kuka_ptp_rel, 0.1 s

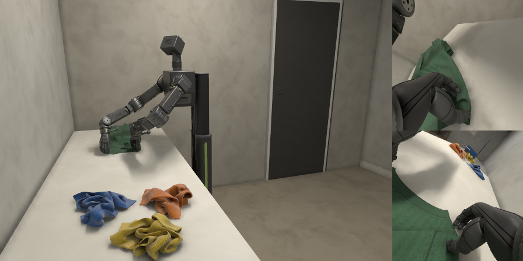R joints 54 8 -71 52 86 -53 -58, 546 38 816, 0 0 -100, 7 100 0, 29, tips 12 17 105, 18 59 105, 3 59 105, -11 59 103, -23 61 92. L joints 49 43 -92 110 63 -38 -21, 352 44 817, 1 -1 -100, -6 100 -1, 37, tips 13 -16 104, 18 -66 105, 3 -65 106, -11 -64 102, -24 -66 92. Torso joints 791. Base. Camera 466 1850 1372, -27 -93 -24, -96 28 -2

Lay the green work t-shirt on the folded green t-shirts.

R: PTP_REL {A1 -0.07, A2 0.48, A3 0.00, A4 0.73, A5 -0.12, A6 -0.06, A7 0.32}
R: GRIP(35.7)
R: SET_index({index_x 0.0, index_y -1.3, index_z 0.0})
R: SET_ring({ring_x 0.0, ring_y -1.4, ring_z 0.0})
R: SET_little({little_x 0.0, little_y -1.1, little_z 0.0})
L: PTP_REL {A1 0.07, A2 0.04, A3 0.07, A4 0.36, A5 -0.22, A6 -0.23, A7 0.39}
L: GRIP(42.2)
L: SET_thumb({thumb_x -0.1, thumb_y 1.7, thumb_z 0.0})
L: SET_middle({middle_x 0.0, middle_y -1.6, middle_z -0.6})
